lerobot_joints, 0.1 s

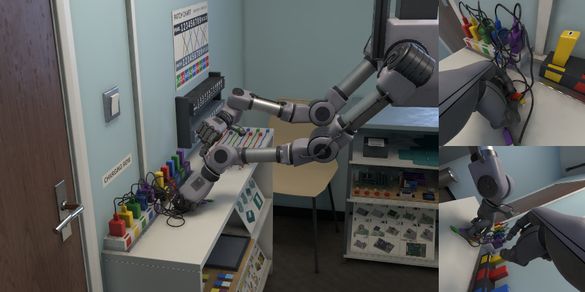R joints 38 -13 67 58 -68 -98, 677 47 147, 54 48 -69, -9 85 52, 6, tips 21 28 125, 22 65 125, 5 34 76, -11 33 67, -26 33 61. L joints 36 -9 47 -27 -49 74, 706 197 2, 27 -33 -91, -64 -76 9, 9, tips 16 -30 108, 22 -63 109, 5 -44 74, -11 -40 66, -27 -38 60. Torso joints 457. Base. Camera 319 1753 785, 16 -93 -34, -99 -16 -3
{"right_j1.pos": 38.2, "right_j2.pos": -12.5, "right_j3.pos": 67.2, "right_j4.pos": 57.7, "right_j5.pos": -68.0, "right_j6.pos": -97.7, "right_grip.pos": 6, "right_thumb_x.pos": 20.8, "right_thumb_y.pos": 28.5, "right_thumb_z.pos": 125.0, "right_index_x.pos": 22.0, "right_index_y.pos": 64.7, "right_index_z.pos": 125.5, "right_middle_x.pos": 5.0, "right_middle_y.pos": 34.3, "right_middle_z.pos": 75.8, "right_ring_x.pos": -10.6, "right_ring_y.pos": 33.0, "right_ring_z.pos": 67.0, "right_little_x.pos": -26.0, "right_little_y.pos": 32.5, "right_little_z.pos": 60.6, "left_j1.pos": 36.4, "left_j2.pos": -9.1, "left_j3.pos": 46.9, "left_j4.pos": -27.4, "left_j5.pos": -49.0, "left_j6.pos": 73.9, "left_grip.pos": 9, "left_thumb_x.pos": 15.7, "left_thumb_y.pos": -29.7, "left_thumb_z.pos": 108.3, "left_index_x.pos": 22.4, "left_index_y.pos": -63.2, "left_index_z.pos": 109.0, "left_middle_x.pos": 5.0, "left_middle_y.pos": -43.6, "left_middle_z.pos": 74.4, "left_ring_x.pos": -11.3, "left_ring_y.pos": -40.0, "left_ring_z.pos": 66.4, "left_little_x.pos": -27.0, "left_little_y.pos": -37.6, "left_little_z.pos": 59.9, "t1.pos": 457.3, "forward.pos": 0.0, "left.pos": 0.0, "turn_left.pos": 0.0}

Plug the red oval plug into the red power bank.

{"right_j1.pos": 38.2, "right_j2.pos": -12.5, "right_j3.pos": 67.2, "right_j4.pos": 57.6, "right_j5.pos": -68.0, "right_j6.pos": -97.7, "right_grip.pos": 6, "right_thumb_x.pos": 20.6, "right_thumb_y.pos": 28.4, "right_thumb_z.pos": 125.0, "right_index_x.pos": 22.3, "right_index_y.pos": 64.6, "right_index_z.pos": 125.5, "right_middle_x.pos": 5.0, "right_middle_y.pos": 34.3, "right_middle_z.pos": 75.8, "right_ring_x.pos": -10.3, "right_ring_y.pos": 33.0, "right_ring_z.pos": 66.9, "right_little_x.pos": -26.1, "right_little_y.pos": 32.8, "right_little_z.pos": 60.1, "left_j1.pos": 36.3, "left_j2.pos": -9.1, "left_j3.pos": 46.9, "left_j4.pos": -27.4, "left_j5.pos": -49.0, "left_j6.pos": 73.9, "left_grip.pos": 9, "left_thumb_x.pos": 15.7, "left_thumb_y.pos": -29.6, "left_thumb_z.pos": 108.3, "left_index_x.pos": 22.3, "left_index_y.pos": -63.4, "left_index_z.pos": 109.1, "left_middle_x.pos": 5.0, "left_middle_y.pos": -43.7, "left_middle_z.pos": 75.1, "left_ring_x.pos": -11.3, "left_ring_y.pos": -40.7, "left_ring_z.pos": 65.9, "left_little_x.pos": -27.0, "left_little_y.pos": -37.6, "left_little_z.pos": 60.0, "t1.pos": 457.2, "forward.pos": 0.0, "left.pos": 0.0, "turn_left.pos": 0.0}
